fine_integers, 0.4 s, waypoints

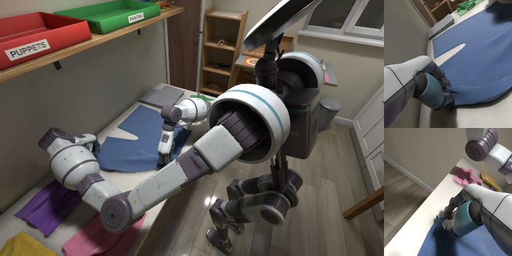R 392 233 855, 0 0 -100, -38 93 0, 0, tips 24 53 151, 33 71 154, 6 69 153. L 718 484 848, 2 0 -100, -43 90 -1, 1, tips 22 -50 151, 29 -71 154, 6 -71 153. Base. Camera -85 609 1649, 47 -56 -68, -74 -67 4
39242,23303,85478,6047,-30827,44,0,2383,5278,15066,3317,7120,15424,611,6934,15327,71827,48439,84759,-6904,30484,-71,67,2228,-5013,15096,2900,-7123,15371,585,-7116,15340,0,0,0

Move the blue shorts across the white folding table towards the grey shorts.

39658,22423,86717,6033,-30751,-354,0,2633,7998,13711,2938,4958,14496,636,6022,14862,72910,45778,89175,-6572,30157,364,0,2569,-8126,13649,2876,-4797,14403,601,-6031,14862,-23,4,-2
